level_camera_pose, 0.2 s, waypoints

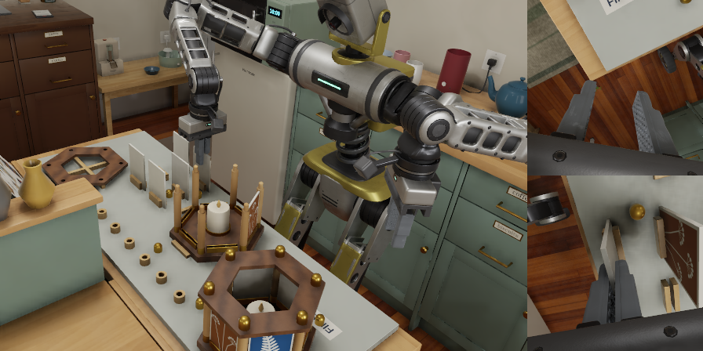R -103 637 1101, 0 100 0, -75 -1 -66, 3. L 265 503 672, 0 100 0, -2 0 100, 38. Base. Camera 735, 4 52 85, 100 -8 0
R474659525500600500425499434003 L566626418500600500498500600038 B500500500

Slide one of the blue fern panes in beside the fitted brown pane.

R474656525500600500425499434000
